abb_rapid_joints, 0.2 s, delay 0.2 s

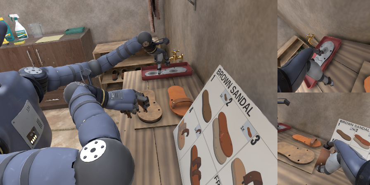R joints 100 19 -90 130 -140 93 -58, 455 58 123, 33 37 -87, 95 -11 31, 61, tips 15 9 124, 24 85 125, 6 85 125, -10 43 55, -22 42 50. L joints 67 48 -39 78 34 -94 63, 658 461 81, 12 -8 -99, -60 -80 -1, 96, tips 15 11 123, 24 -105 125, 6 -106 125, -10 -40 66, -21 -40 59. Torso joints 446. Camera 441 -524 518, 5 87 -50, 98 -13 -12
T_ROB_R: MoveAbsJ [100.0,18.8,-90.1,129.9,-139.8,92.7,-57.6], vmax, fine, tool0;
T_ROB_R: g_MoveTo 60.9;
T_ROB_R: Set_thumb [15.3,9.0,124.4];
T_ROB_R: Set_index [23.7,84.6,125.4];
T_ROB_R: Set_middle [6.4,85.2,125.1];
T_ROB_R: Set_ring [-10.0,43.3,55.5];
T_ROB_R: Set_little [-22.0,42.2,50.5];
T_ROB_L: MoveAbsJ [66.6,48.3,-39.5,77.6,33.5,-94.0,63.2], vmax, fine, tool0;
T_ROB_L: g_MoveTo 96.0;
T_ROB_L: Set_thumb [15.4,11.2,123.2];
T_ROB_L: Set_index [23.8,-104.9,124.6];
T_ROB_L: Set_middle [6.1,-105.5,125.0];
T_ROB_L: Set_ring [-9.8,-40.4,66.0];
T_ROB_L: Set_little [-21.1,-39.6,59.1];
Set_torso [445.6];

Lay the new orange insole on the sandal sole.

T_ROB_R: MoveAbsJ [99.9,18.8,-90.2,129.9,-139.9,92.7,-57.6], vmax, fine, tool0;
T_ROB_R: g_MoveTo 46.3;
T_ROB_R: Set_thumb [17.7,47.0,116.4];
T_ROB_R: Set_index [22.5,64.8,122.5];
T_ROB_R: Set_middle [6.3,67.4,121.3];
T_ROB_R: Set_ring [-10.1,43.5,55.4];
T_ROB_R: Set_little [-21.6,42.2,50.4];
T_ROB_L: MoveAbsJ [65.1,48.4,-40.0,84.4,40.9,-89.9,55.1], vmax, fine, tool0;
T_ROB_L: Set_thumb [15.5,10.8,123.1];
T_ROB_L: Set_index [23.7,-104.3,124.3];
T_ROB_L: Set_middle [6.1,-105.3,125.0];
T_ROB_L: Set_little [-21.2,-38.6,59.9];
